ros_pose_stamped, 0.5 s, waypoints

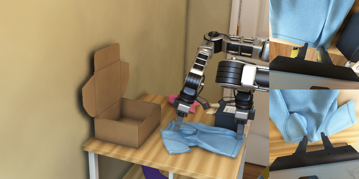R 481 -105 48, 25 -5 -97, 17 98 0, 46. L 228 -73 33, 0 0 -100, -34 -94 0, 42. Base. Camera 557 1135 652, 8 -94 -34, -100 -8 0
right_pose: {position: {x: 0.4810, y: -0.1050, z: 0.0481}, orientation: {x: 0.087, y: 0.988, z: -0.012, w: 0.129}}
right_gripper: {position: 0.0456}
left_pose: {position: {x: 0.2283, y: -0.0732, z: 0.0325}, orientation: {x: -0.985, y: 0.171, z: -0.001, w: 0.002}}
left_gripper: {position: 0.0421}
base: {forward: 0.0000, left: 0.0000, turn_left: 0.000}

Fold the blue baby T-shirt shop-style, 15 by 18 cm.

right_pose: {position: {x: 0.4878, y: -0.0538, z: 0.0814}, orientation: {x: 0.083, y: 0.989, z: -0.012, w: 0.125}}
right_gripper: {position: 0.0414}
left_pose: {position: {x: 0.2508, y: -0.0261, z: 0.0686}, orientation: {x: -0.985, y: 0.171, z: 0.004, w: 0.004}}
left_gripper: {position: 0.0351}
